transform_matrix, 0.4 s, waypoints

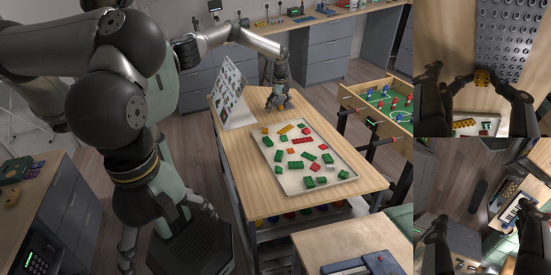R 631 -262 1284, 0 0 -100, 0 100 0, 126, tips 0 -75 145, 23 74 147, 0 74 147, -23 74 147. L 156 758 829, 1 -2 -100, 56 83 -1, 28, tips 0 24 144, 23 -77 145, 0 -22 147, -23 -77 145. Base. Camera 870 -324 1631, -65 47 -60, 68 71 -17
right matrix: -1.000 0.000 0.001 0.631 0.000 1.000 -0.001 -0.262 -0.001 -0.001 -1.000 1.284; gripper: 0.126; thumb: 0.000 -0.075 0.145; index: 0.023 0.074 0.147; middle: 0.000 0.074 0.147; ring: -0.023 0.074 0.147
left matrix: -0.831 0.556 0.011 0.156 0.555 0.831 -0.020 0.758 -0.021 -0.010 -1.000 0.829; gripper: 0.028; thumb: 0.000 0.024 0.144; index: 0.023 -0.077 0.145; middle: 0.000 -0.022 0.147; ring: -0.023 -0.077 0.145
base: 0.000 0.000 0.000

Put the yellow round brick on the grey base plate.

right matrix: -1.000 0.000 0.002 0.631 0.000 1.000 0.000 -0.262 -0.002 0.000 -1.000 1.284
left matrix: -0.831 0.556 0.012 0.159 0.555 0.831 -0.020 0.757 -0.021 -0.010 -1.000 0.840; gripper: 0.048; thumb: 0.000 0.035 0.144; index: 0.023 -0.093 0.136; middle: 0.000 -0.034 0.146; ring: -0.023 -0.093 0.136
